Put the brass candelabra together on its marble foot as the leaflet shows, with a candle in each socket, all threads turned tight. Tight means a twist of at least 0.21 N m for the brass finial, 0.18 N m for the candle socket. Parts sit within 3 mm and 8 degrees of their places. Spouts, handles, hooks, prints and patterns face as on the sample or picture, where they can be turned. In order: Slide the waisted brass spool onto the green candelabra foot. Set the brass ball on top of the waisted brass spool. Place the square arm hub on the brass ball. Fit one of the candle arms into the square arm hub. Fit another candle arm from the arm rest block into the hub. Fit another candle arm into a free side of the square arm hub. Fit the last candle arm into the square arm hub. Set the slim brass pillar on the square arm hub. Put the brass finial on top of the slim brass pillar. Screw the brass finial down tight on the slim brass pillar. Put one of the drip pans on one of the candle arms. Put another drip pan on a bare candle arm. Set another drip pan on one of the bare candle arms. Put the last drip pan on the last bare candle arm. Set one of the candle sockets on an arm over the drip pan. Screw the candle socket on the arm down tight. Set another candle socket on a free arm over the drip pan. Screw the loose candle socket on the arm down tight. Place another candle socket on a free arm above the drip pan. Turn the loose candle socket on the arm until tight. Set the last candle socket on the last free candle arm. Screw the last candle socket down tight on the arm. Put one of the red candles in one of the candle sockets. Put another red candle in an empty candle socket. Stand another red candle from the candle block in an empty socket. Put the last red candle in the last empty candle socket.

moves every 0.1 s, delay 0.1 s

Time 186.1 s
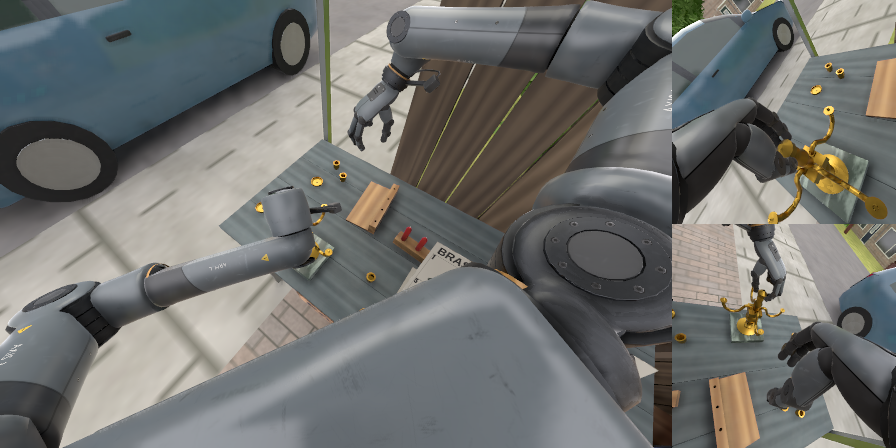C559 R526596374514599498403513477046t517515624i526578625m506578625r487540567e593524316 L474621329500600501534501406024t517473623i525432625m506433625r487460565e404583261 E477559

L500500499499524500500r500500497
L500501499500538499500r500500497
L500501498500548499500r500500497e467471484
L499501498500553499500
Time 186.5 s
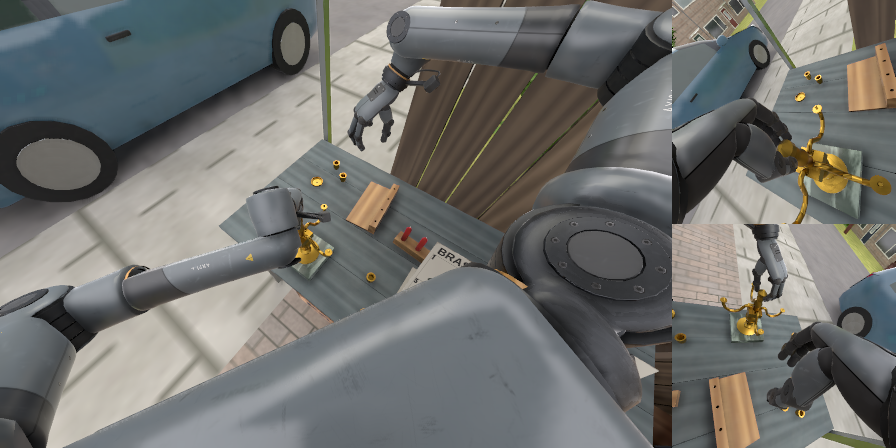C559 R526596374514599498403513477046t517515624i526578625m506578625r487540567e593524316 L474621329500600500503500400023t517473624i525433625m506434625r487460561e397579257 E477559

L499502498499555500500r500499497
L499502498499552500500
L499502498499547499500
L498502499499544499500t500490498r500499498
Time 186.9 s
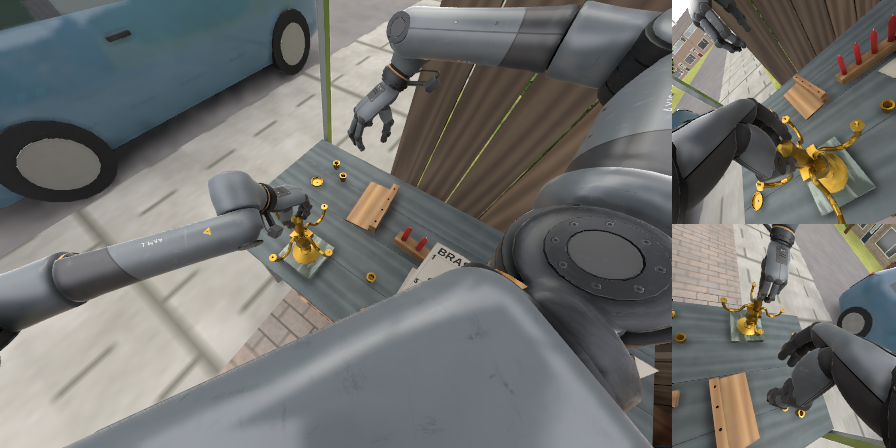C559 R526596374514599498403513477046t517515624i526578625m506578625r487540567e593524316 L474621329499600501431500427023t517473624i525433625m506434625r487459558e388563256 E477559

L498502499499543500500
L498502499499543500500
L499501500499547500500
L499501500499552500500
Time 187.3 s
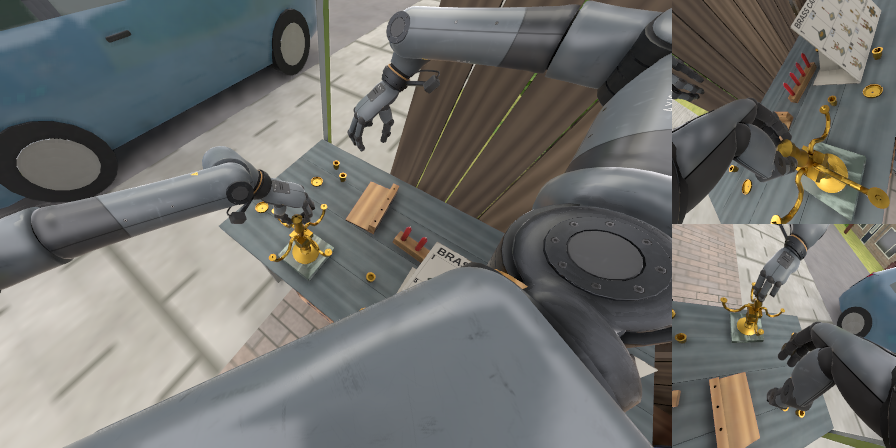C559 R525596374514599498403513477046t517515624i526578625m506578625r487540567e593524316 L474621330500600501402500483023t516473624i525433625m506434625r486458556e390553265 E477559

L499501500499555500500
L499501500500555500500
L500501500500555500500e543498531
L500500500500555501500
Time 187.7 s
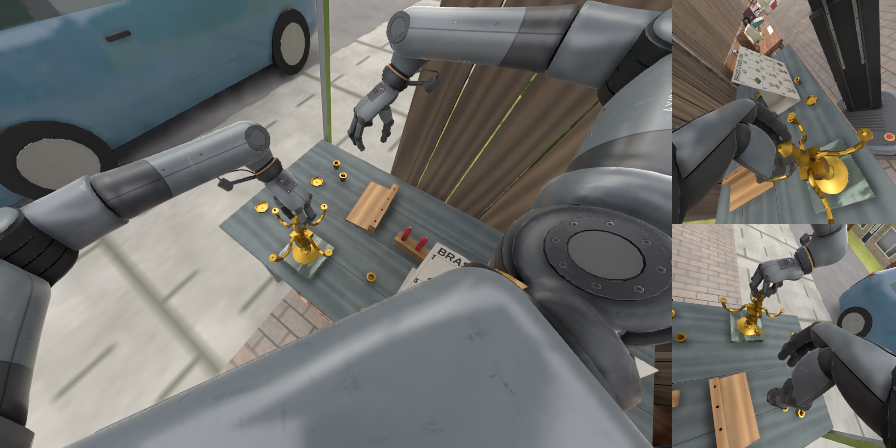C559 R526596374514599498403513477046t517515624i526578625m506578625r487540567e593524316 L474621329501600501418500557023t516473624i525433625m506434625r486458556e405557277 E477559

L500500501500550501500
L500500501500543501500
L499500500500529501500
hold
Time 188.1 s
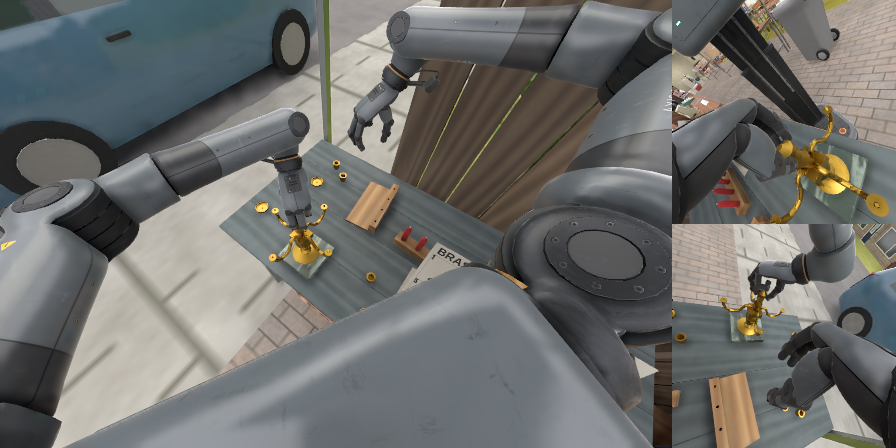C559 R525596374514599498403513477046t517515624i526578625m506578625r487540567e593524316 L474621330502600500477500597023t516473624i525433625m506434625r486458556e421555286 E477559

hold
L499500500
hold
Lt501493498i500503499m500504498
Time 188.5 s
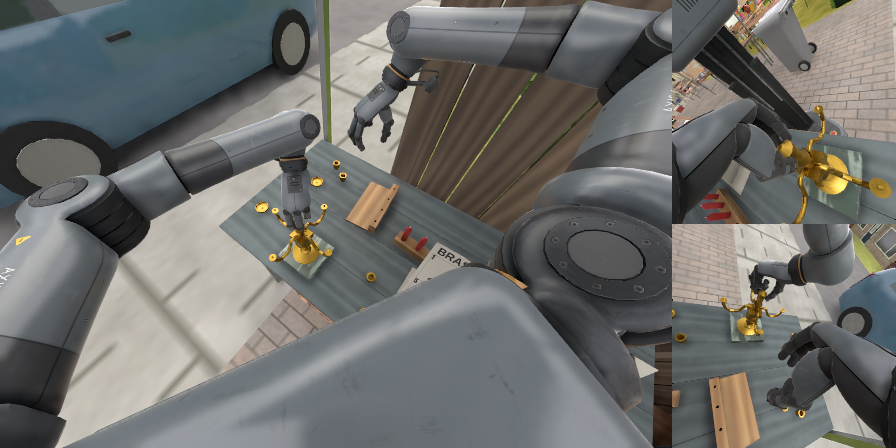C559 R526596374514599498403513477046t517515624i526578625m506578625r487540567e593524316 L475621330501600500487500599023t516473624i525433625m506434625r486458556e423555287 E477559

L499500500500498500500t500498500i500501500m500501500e499496501
L499500500500493500500t500501500i500499500m500499500
L499500500500481500500t500502500i500499500m500499500
L499501500500468500500t500502500i500498500m500498500
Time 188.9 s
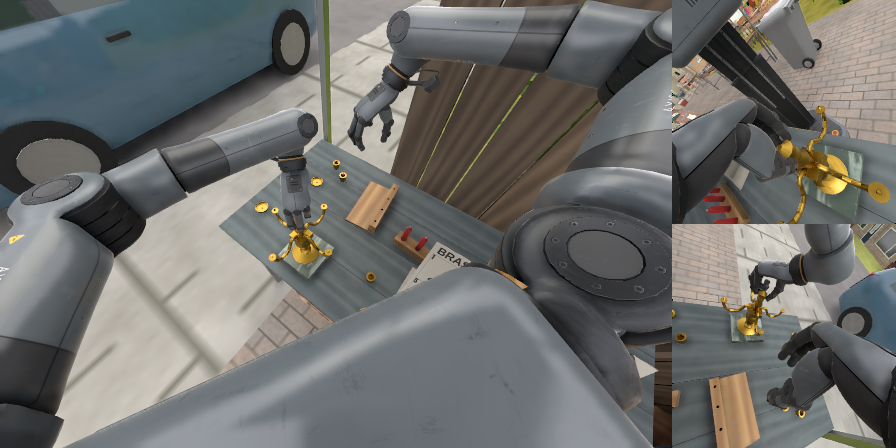C559 R525596374514599498403513477046t517515624i526578625m506578625r487540567e593524316 L474621330501600500480500598026t516475624i525432625m506432625r486458556e422554287 E477559

L499501499500456500500t500503500i500498500m500498500
L500500499500448500500t500504500i500496500m500496500e458502476
L500500498500445500500
L500500498500445499500i500499500r500501503
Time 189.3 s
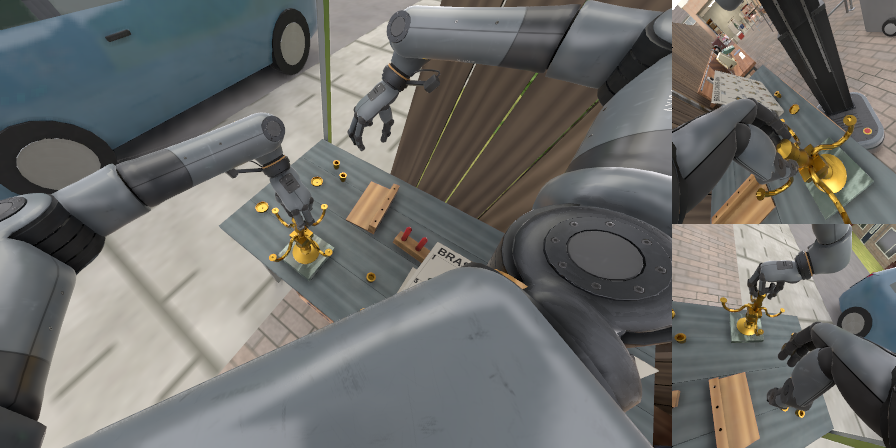C559 R526596374514599498403513477046t517515624i526578625m506578625r487540567e593524316 L474621330499600500423499564033t516478624i526429625m506429625r486458556e410556280 E477559

L500500498501444499500t501500500r500502506e460495466
L500500499501446500500m500500499r500502506
L501500499501451500500r500501506
L501500498500456499500r500500504e481497477
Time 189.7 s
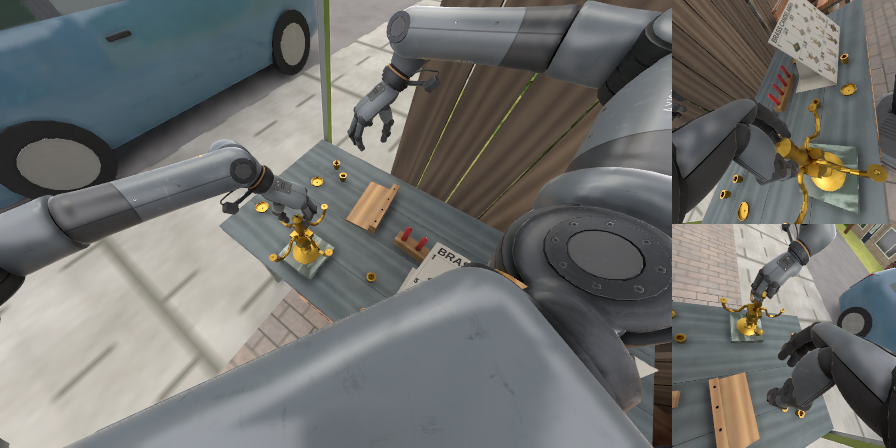C559 R526596374514599498403513477046t517515624i526578625m506578625r487540567e593524316 L474621330499600500401499489034t517479624i526428625m506428625r487460562e393554268 E477559

L502499498501457499500r500500503e487515477
L502499499501456499500
L502499499501453499500
L502499500501449500500r500500501
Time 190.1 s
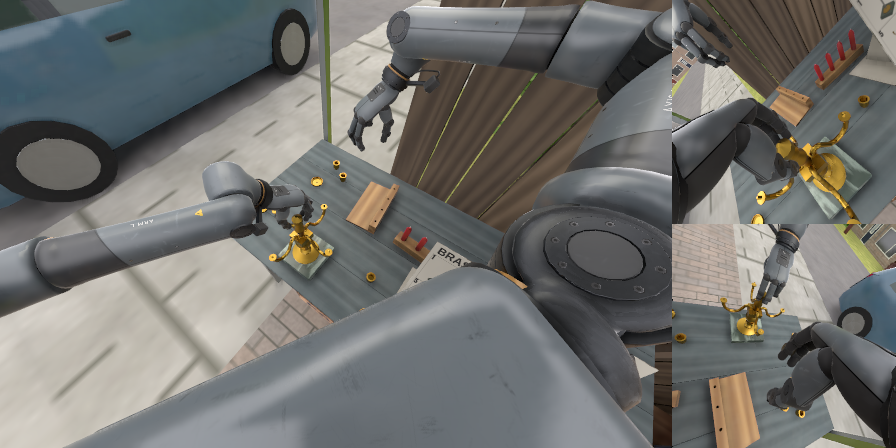C559 R526596374514599498403513477046t517515624i526578625m506578625r487540567e593524316 L474621329500600499428499431034t517479624i526428625m506428624r487460566e387558258 E477559

L502500501501446501500
L502499502501445501500
L502499501501448501500
L501499501501455501500e533524518
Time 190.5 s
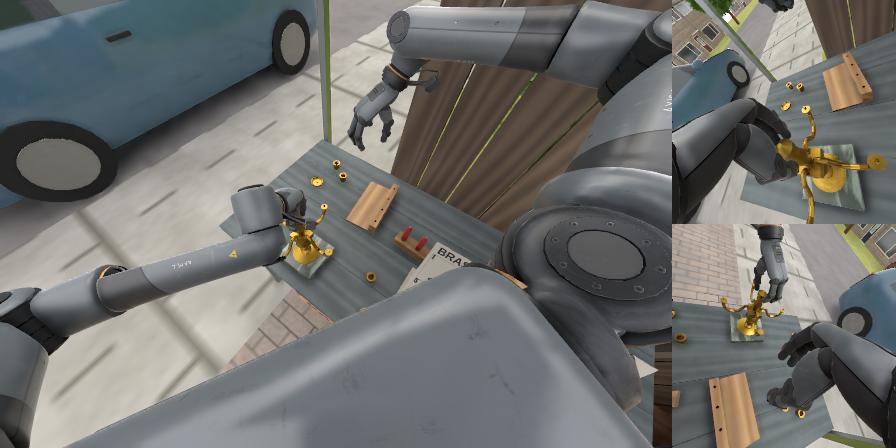C559 R526596374514599498403513477046t517515624i526578625m506578625r487540567e593524316 L474621329501600500498500400034t517479624i526428625m506428624r487460566e394575256 E477559

L500499500501469501500e523509517
L500500500500486501500
hold
L500500500500500501500
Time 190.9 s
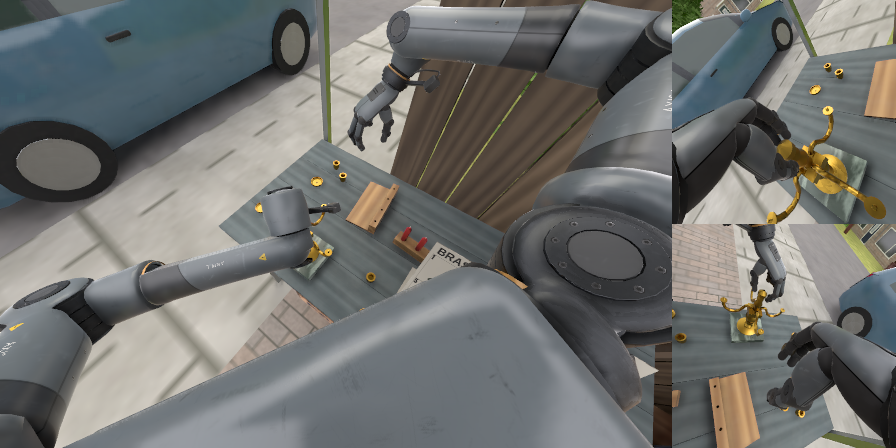C559 R525596374514599498403513477046t517515624i526578625m506578625r487540567e593524316 L474621329501600500535500406034t517479624i526428625m506428624r487460566e403581262 E477559

hold
Lt500499500i500501500
L500500499t500494500i500505500m500504500
hold
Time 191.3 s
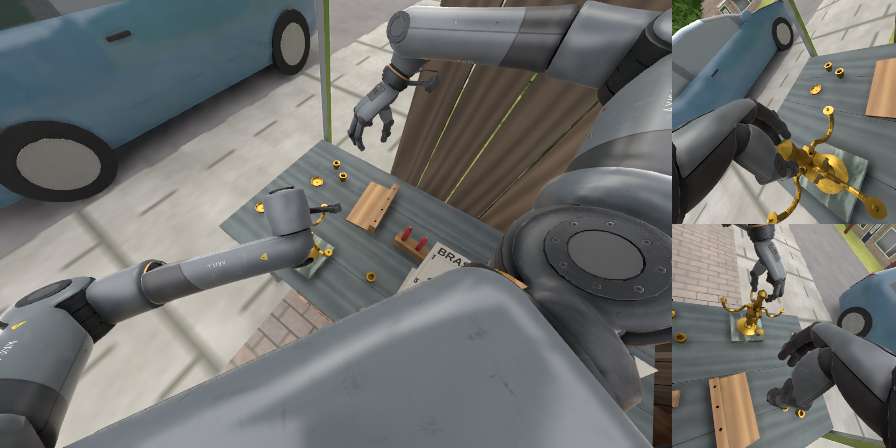C559 R526596374514599498403513477046t517515624i526578625m506578625r487540567e593524316 L474621329500600500534500406033t517478624i526429625m506428624r487460566e403581262 E477559

Lt500495500i499505500m500504500
Lt500495500i500501500m500504500
L500500500t500500499m500505500
Lt500498499i500503499m500501500
Lt501494498i500505499m500501499r500500499
Lt501489498i499507499m500502499r500500497
L500500499500510500500t501491498i500505499
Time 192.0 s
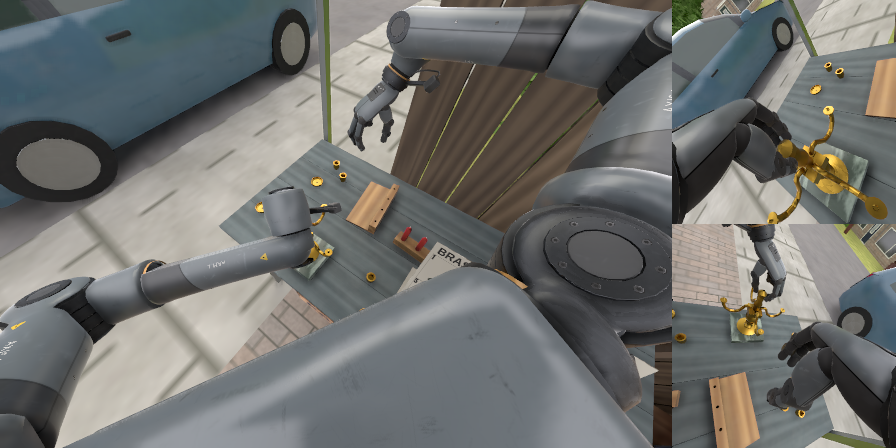C559 R526596374514599498403513477046t517515624i526578625m506578625r487540567e593524316 L474621329500600500534500406025t517474623i525432625m506433625r487460566e403581262 E477559

L500500499500526500500r500500497
L499500499500540500500i500505499m500503499r500500497
L499501499499549499500r500500497e468469485
L499501499499553499500t501491498i499506498r500500497
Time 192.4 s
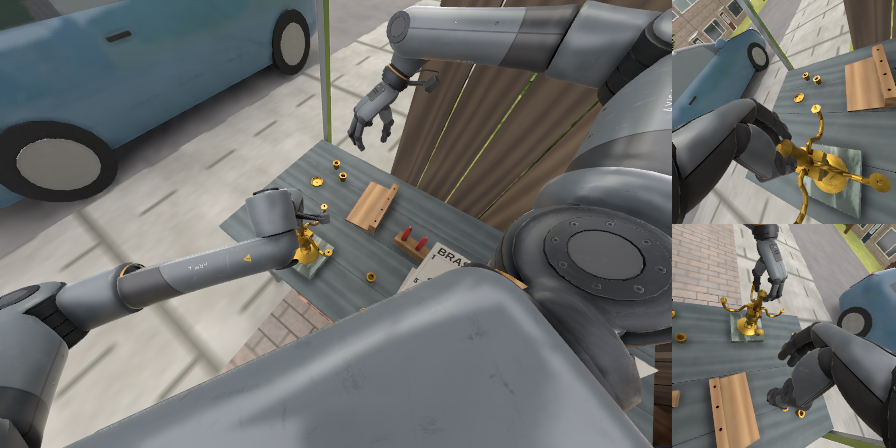C559 R526596374514599498403513477046t517515624i526578625m506578625r487540567e593524316 L474621329499600501501501400024t517473623i525432625m506433624r487460562e396577258 E477559

L499501499499555499500t501490498i499507498m500504499r500500497
L499501499500551499500
L499501499500545499500r500499498
L498501500499541500500
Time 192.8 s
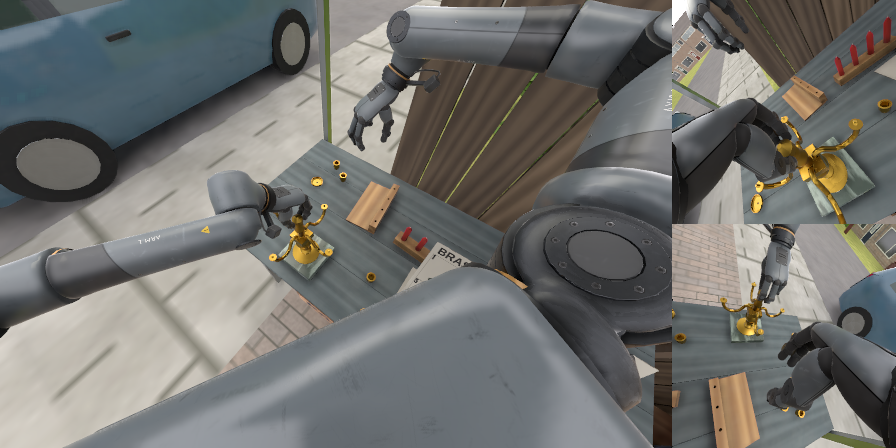C559 R526596374514599498403513477046t517515624i526578625m506578625r487540567e593524316 L474621329500600501430500429023t517472623i525432625m506433624r487460559e387560257 E477559

L498501500499540500500
L499501500500541500500r500499499
L499501500500545500500
L499500500499551500500
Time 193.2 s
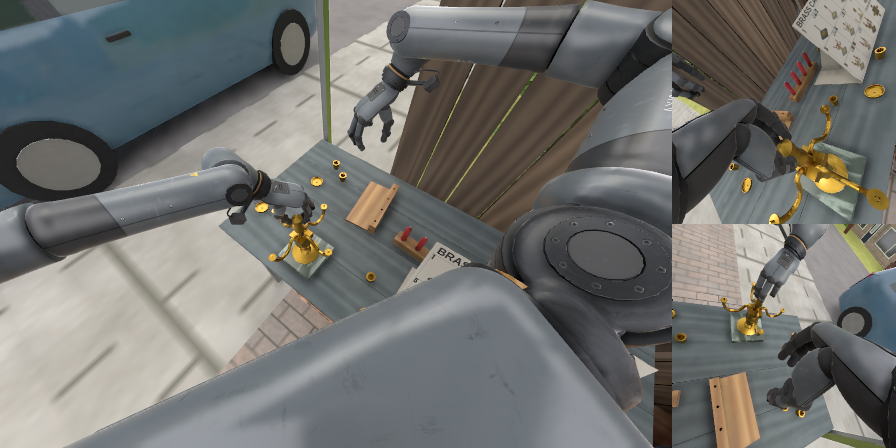C559 R525596374514599498403513477046t517515624i526578625m506578625r487540567e593524316 L474621330500600501402500481023t517472623i525432625m506433624r487459558e390551265 E477559

L500500500499554500500
L500500500500556500500e541504534
L500500500500556500500
L500500500500555501500
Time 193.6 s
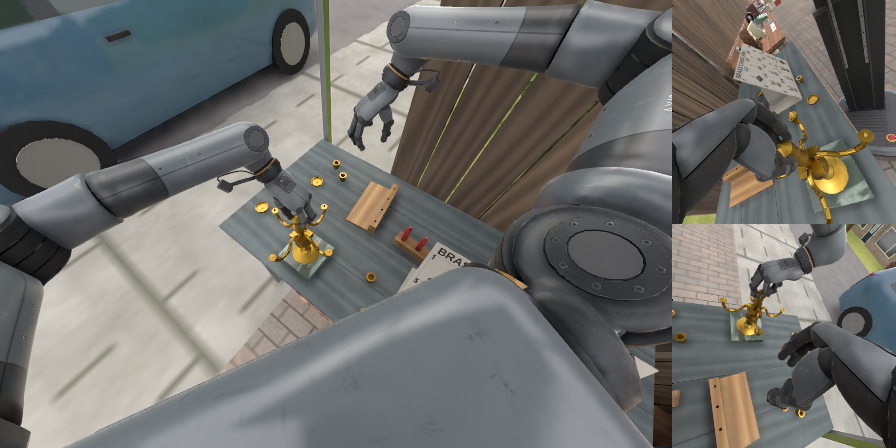C559 R526596374514599498403513477046t517515624i526578625m506578625r487540567e593524316 L474621329501600501417500555023t517472623i525432625m506433624r487458557e404554277 E477559

L500500500500551501500
L500500500500544501500e535494517
L500500500500530501500
L499500500500514501500
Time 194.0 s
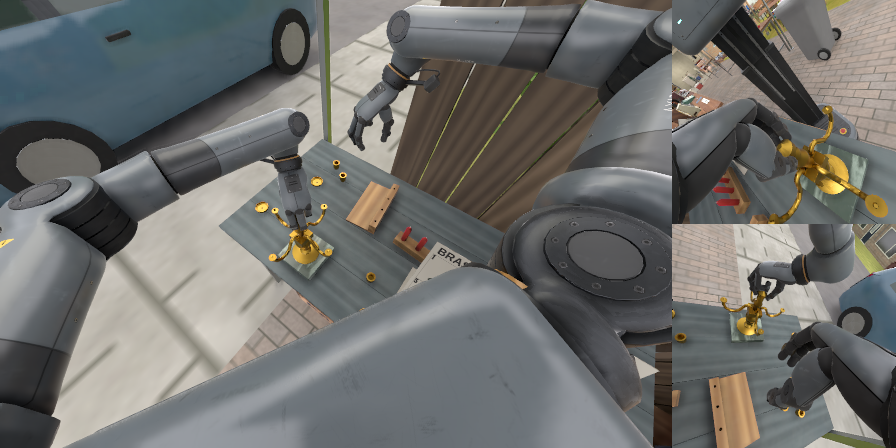C559 R525596374514599498403513477046t517515624i526578625m506578625r487540567e593524316 L474621330501600500476501597023t517472624i525433625m506433624r487458557e421554287 E477559

hold
hold
Lt500490498r500499499
L499500500501498500500t500495499i500503499m500502499
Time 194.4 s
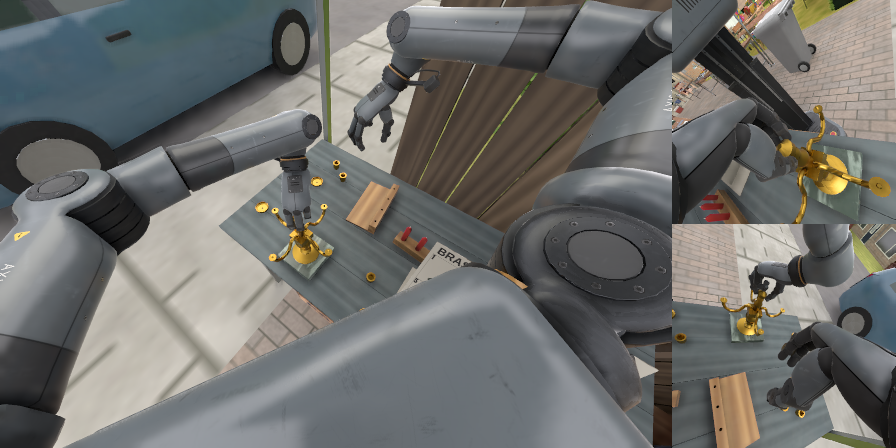C559 R526596374514599498403513477046t517515624i526578625m506578625r487540567e593524316 L474621330501600499488501599023t517472624i525433625m506433624r487458557e424553288 E477559

L499500500501494500500t501500500i500499500m500499500r500501500
L499500499500483500500t501501500r500501501
L499500499500470500500t501502500i500499500m500499500
L499500499500457500500t500502500i500498500m500498500e467503484
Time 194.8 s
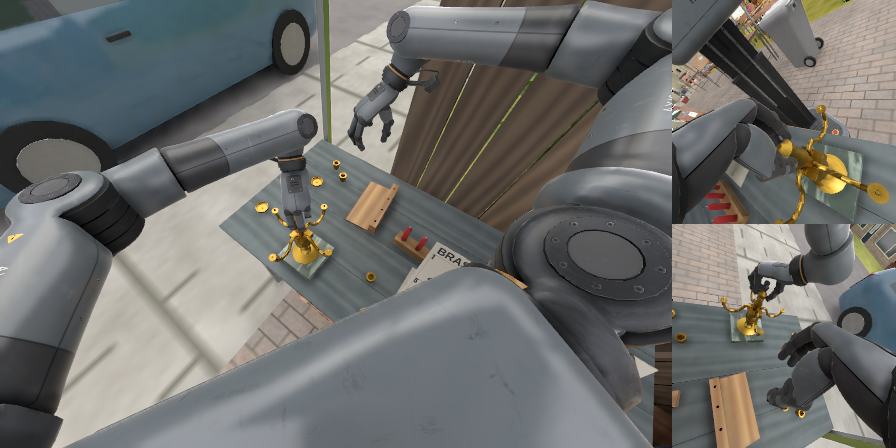C559 R525596374514599498403513477046t517515624i526578625m506578625r487540567e593524316 L474621330500600500476500597026t517474624i525431625m506431625r487458557e421554287 E477559

L499500499500449499500t500503500i500496500m500497500
L500500498500445499500t500503500m500497500e455500472
L500500498500444500500i500499500r500500501
L500500498500443500500r500501505
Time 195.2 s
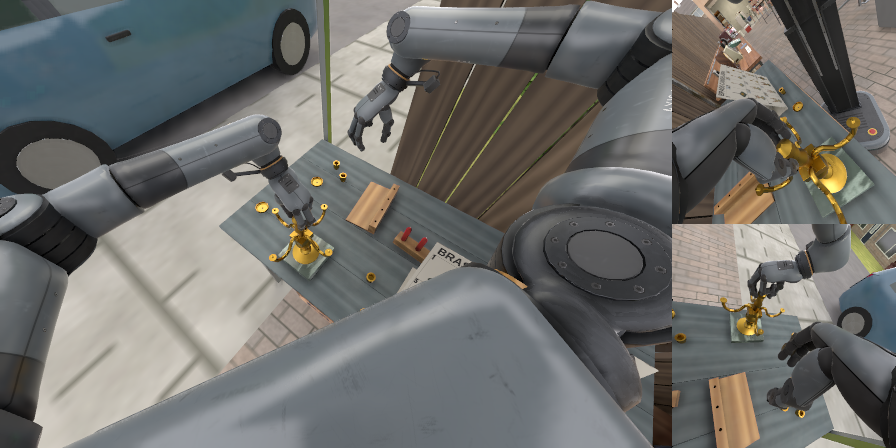C559 R526596374514599498403513477046t517515624i526578625m506578625r487540567e593524316 L474621330500600500419500558032t517477624i526428625m506428625r487458557e406555278 E477559

L500500499501444499500t500501500r500502506e465486469
L500500499501450499500m500501500r500501506
L501499498501457499500r500500504e481493478
L503500498501460499500r500500503e486519476
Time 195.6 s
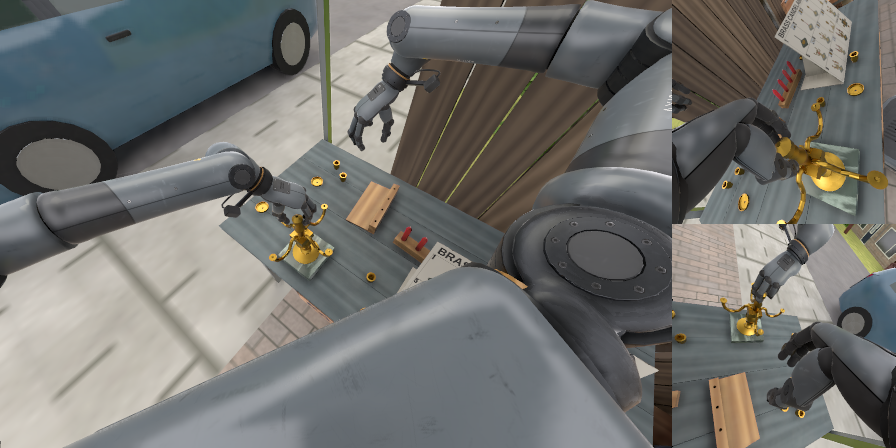C559 R526596374514599498403513477046t517515624i526578625m506578625r487540567e593524316 L474621330499600500402499482034t517478624i526428625m506428625r487460563e391550266 E477559

L503500499500459500500e492540475
L501500499500456500500
L501499500501451500500
L502499501502447500500
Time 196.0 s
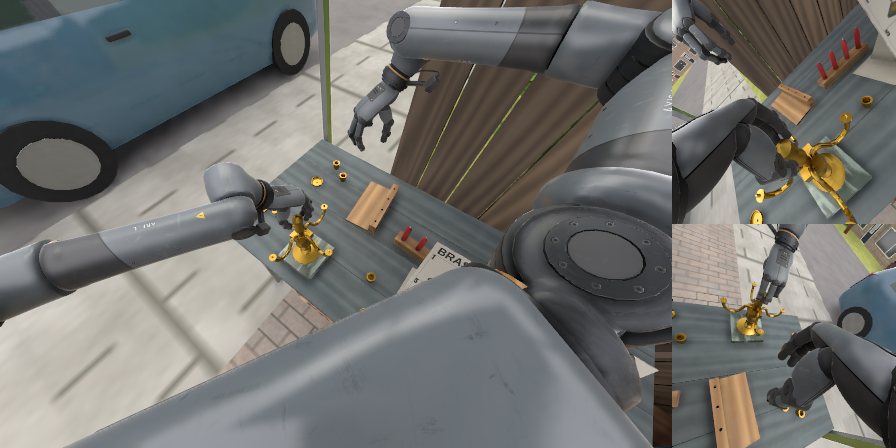C559 R526596374514599498403513477046t517515624i526578625m506578625r487540567e593524316 L474621329500600499430499428033t517478624i526428625m506429625r487460566e388562257 E477559

L502499502502445501500
L502499501501447501500r500500501
L501499501501452501500e533527517
L501499501501463501500e526512519
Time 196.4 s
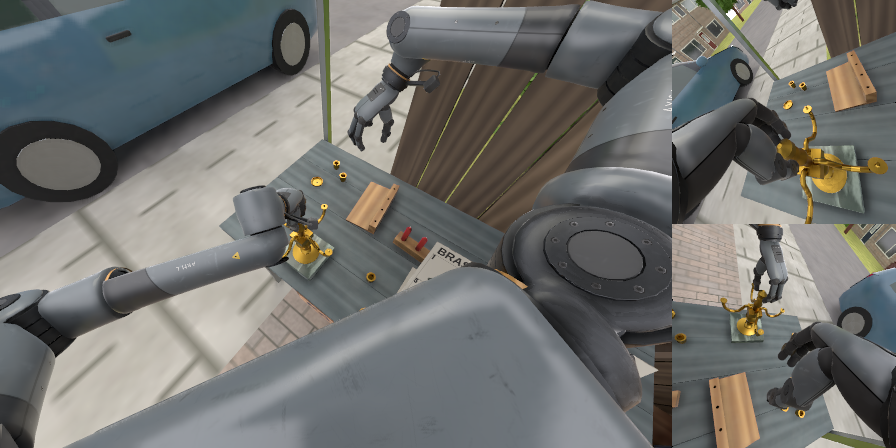C559 R526596374514599498403513477046t517515624i526578625m506578625r487540567e593524316 L474621329501600500501500400033t517478624i526428625m506429625r487460566e397579257 E477559

L500500500500481501500
hold
L499500499500500501500
hold
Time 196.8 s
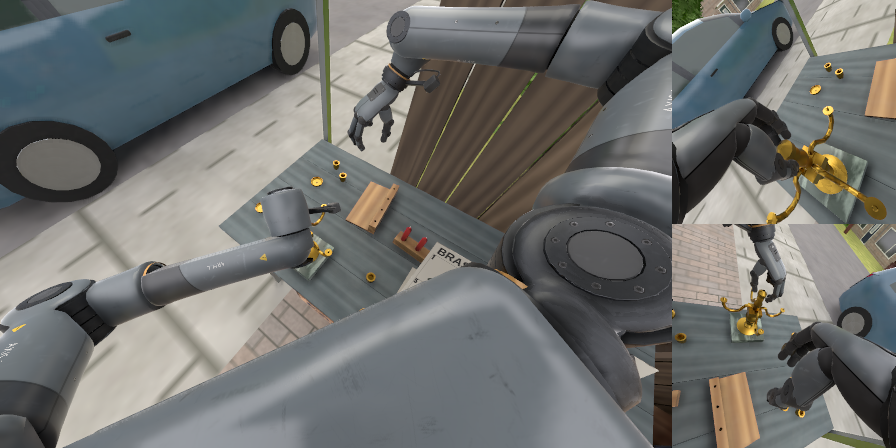C559 R525596374514599498403513477046t517515624i526578625m506578625r487540567e593524316 L474621329501600500534500406033t517478624i526428625m506429625r487460567e403582261 E477559

L501500500
Lt500495500i500505500m500505500
hold
Lt500495500i499506500m500505500
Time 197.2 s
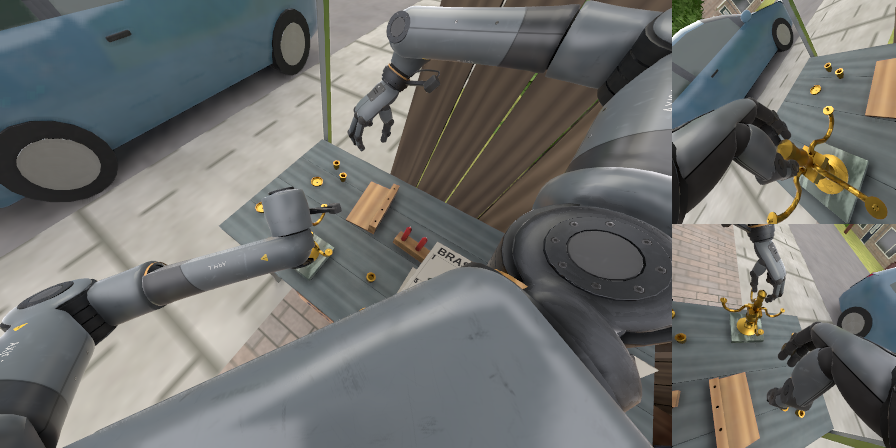C559 R526596374514599498403513477046t517515624i526578625m506578625r487540567e593524316 L474621329500600501534501406031t517477624i526429625m506430625r487460567e404582262 E477559

Lt500498500i499506500m500501500
Lt500497499i500502499m500502499
Lt500493498i500503498m500504498r500500498
Lt500491497i500504498m500505498r500500497
Lt500493498i500504499m500503499
L499499499500506500500r500500497
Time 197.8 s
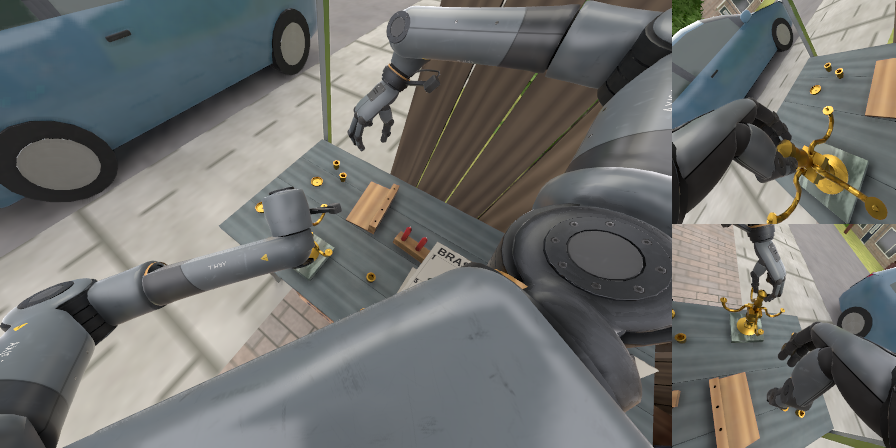C559 R526596374514599498403513477046t517515624i526578625m506578625r487540567e593524316 L474621329500600501534501406024t517473623i525433624m506433624r487460565e404582262 E477559

L499500499500520500500t501494499r500500497
L499500499500535500500t501493499m500504499r500500497
L499500498499547500500t500492498i500505499r500500497e467470485
L498500498499553499500t500491498m500505498r500500497
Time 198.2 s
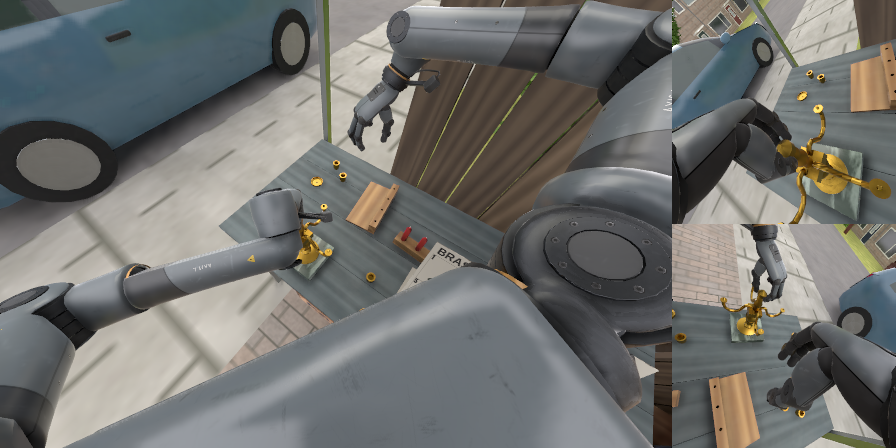C559 R525596374514599498403513477046t517515624i526578625m506578625r487540567e593524316 L474621329499600501507501400024t518473623i525433624m506433624r487460562e397578258 E477559

L498501499499555499500
L498501499500553499500r500499498
L498500499500547499500
L498501500499542499500
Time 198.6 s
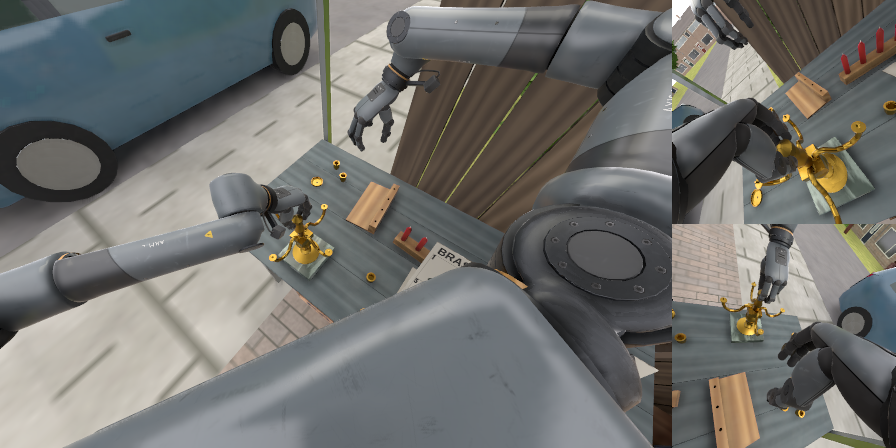C559 R526596374514599498403513477046t517515624i526578625m506578625r487540567e593524316 L474621329499600501434500425023t518472623i525432625m506433624r487460558e387562257 E477559

L498501500499541500500r500499499
L498500500500541500500
L498500500500543500500
L499500500499549500500
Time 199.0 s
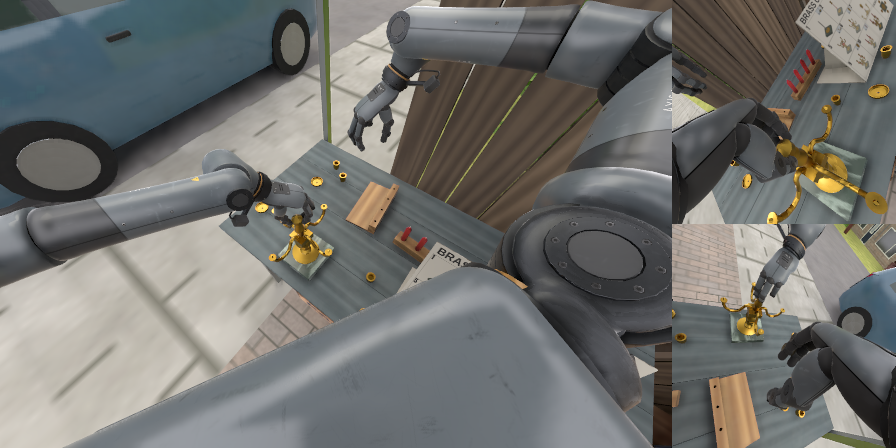C559 R525596374514599498403513477046t517515624i526578625m506578625r487540567e593524316 L474621329500600501403500477023t518472623i525432625m506433624r487458557e390551264 E477559

L499500501499554500500
L500500501499555500500
L500500501499555500500e543501532
L500500501500555500500
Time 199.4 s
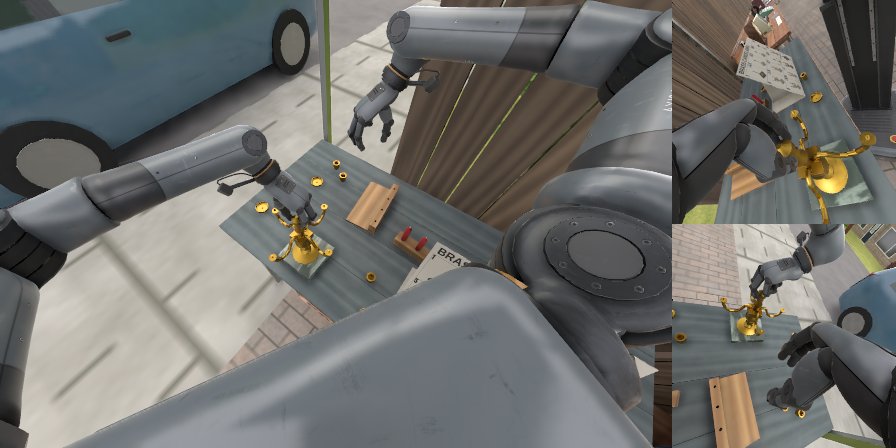C559 R526596374514599498403513477046t517515624i526578625m506578625r487540567e593524316 L474621330501600501413500550023t517472623i525432625m506433624r487458557e403556276 E477559

L500499501500553501500
L500499500500547501500e537493519
L500499500500535501500
L500499500500518501500
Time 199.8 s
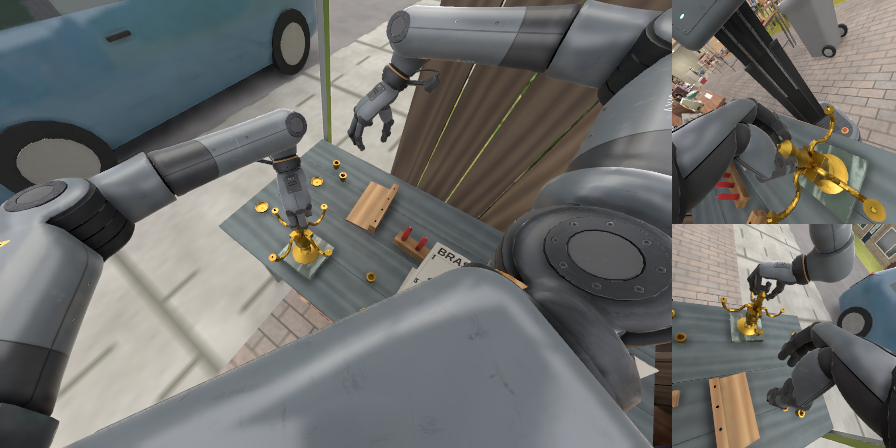C559 R525596374514599498403513477046t517515624i526578625m506578625r487540567e593524316 L474621330501600500472500596023t517472623i525433625m506433624r487458557e420554286 E477559

hold
hold
L500499500500500500500
hold
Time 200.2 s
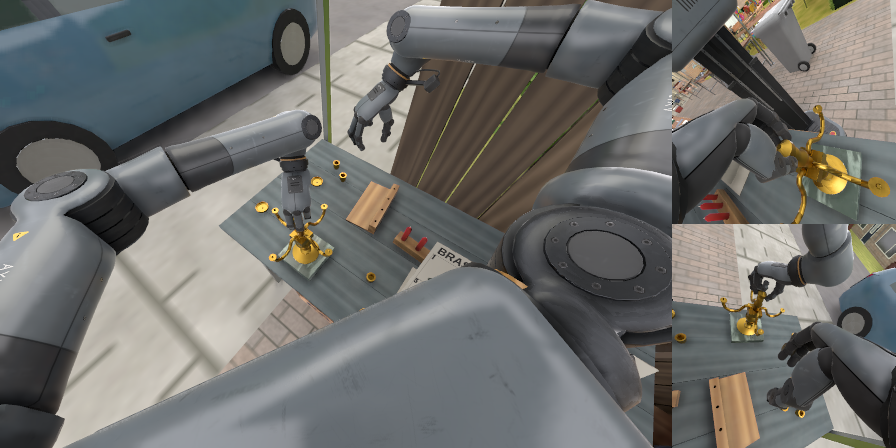C559 R526596374514599498403513477046t517515624i526578625m506578625r487540567e593524316 L475621330501600500488500599023t517472623i525433625m506433624r487458557e424553288 E477559

hold
hold
L499499500500498500500t499493499m500504499r500499499
L499499500500494500500t500497500i500502500m500502500
L500500499500484500500t501500500i500499500m500499500r500501500
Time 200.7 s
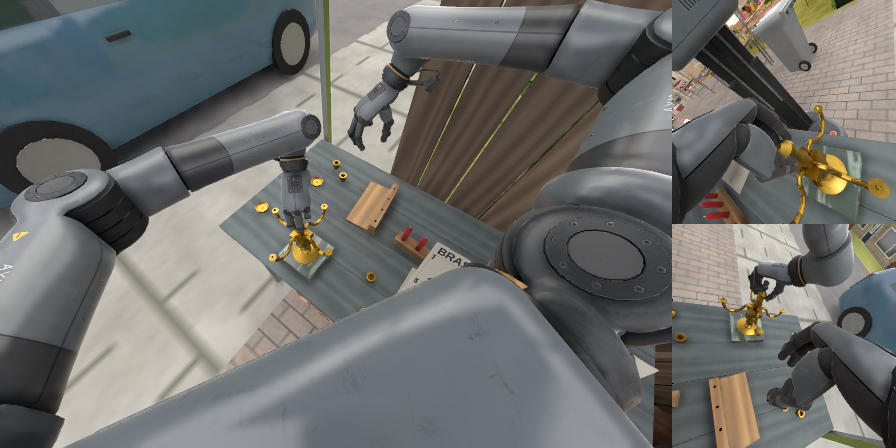C559 R526596374514599498403513477046t517515624i526578625m506578625r487540567e593524316 L474621330500600500486500599024t517473623i525433625m506432624r486458557e424553288 E477559

L500500499500472500500t501501500i500499500r500501501
L499500499501460500500t501502500i500498500m500498500
L498501499501452500500t500502500i500498500m500498500e461501480
L499500498500449499500t500502500i500497500m500497500
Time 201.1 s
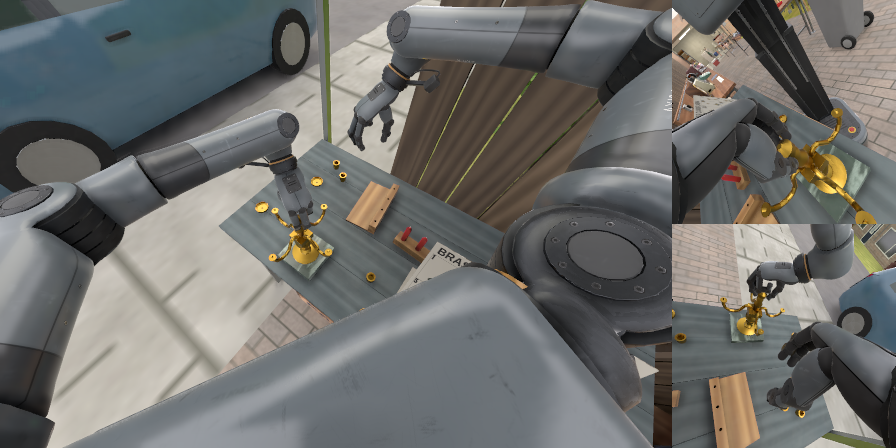C559 R526596374514599498403513477046t517515624i526578625m506578625r487540567e593524316 L474621330500600501443499582028t518475624i526431625m506431625r487458557e415555284 E477559

L500500498500448499500
L500500498500447499500t500501500i500499500e460496468
L500500498500447499500t500502500r500501504
L500500499501451500500r500501505
